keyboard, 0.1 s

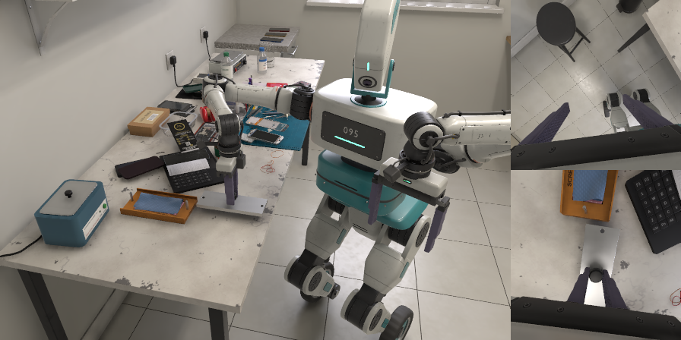R -82 801 1077, 1 100 0, 24 0 97, 29. L 324 644 730, 0 100 0, -73 0 68, 128. Base. Camera 854, -1 54 84, 100 1 0

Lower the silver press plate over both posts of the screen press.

R> a7 r20 w1 x20
